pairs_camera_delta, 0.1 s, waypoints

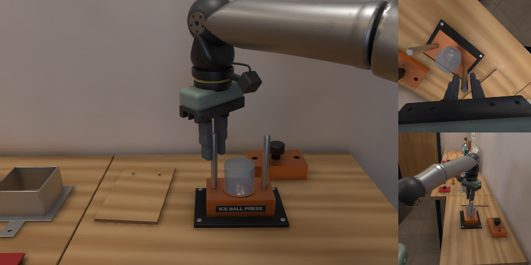R 26 31 626, 3 92 40, -74 29 -61, 21. Base. Camera 409, -2 -91 -40

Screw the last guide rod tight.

position x=+0 y=+1 z=+0 rotation rx=+0.0 ry=+0.3 rz=+0.3 grip=-21 | base forward=+0 left=+0 turn_left=+0.0
